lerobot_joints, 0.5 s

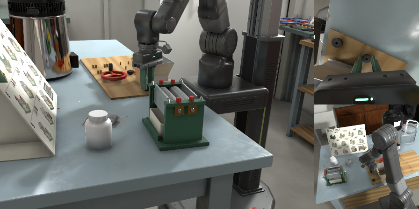R joints -28 27 111 0 42 -92, 403 110 859, 0 0 -100, 86 50 0, 26. Torso joints 398. Base. Camera 823 1241 1256, -35 -86 -36, -93 37 3
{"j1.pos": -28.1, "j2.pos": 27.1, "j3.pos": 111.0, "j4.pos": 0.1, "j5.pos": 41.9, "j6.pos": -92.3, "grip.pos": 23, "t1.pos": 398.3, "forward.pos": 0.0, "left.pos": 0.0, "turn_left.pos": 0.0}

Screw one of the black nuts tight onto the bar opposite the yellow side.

{"j1.pos": -29.4, "j2.pos": 21.4, "j3.pos": 107.2, "j4.pos": 0.0, "j5.pos": 51.5, "j6.pos": -95.7, "grip.pos": 0, "t1.pos": 398.3, "forward.pos": 0.1, "left.pos": 0.0, "turn_left.pos": 0.0}
